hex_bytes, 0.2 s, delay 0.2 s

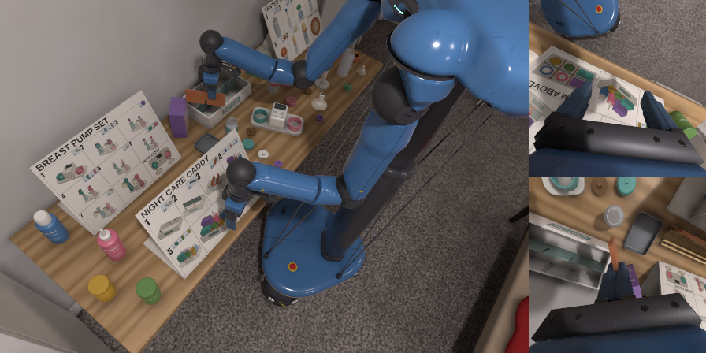R -101 918 951, -1 100 -1, -5 -1 -100, 5. L 15 948 484, 0 100 0, -35 0 -94, 84. Base. Camera 1131, 9 83 55, 99 -10 0

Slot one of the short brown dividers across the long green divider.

7BE66079D80C7BD9B1FFF8008008008008008001B4800800800
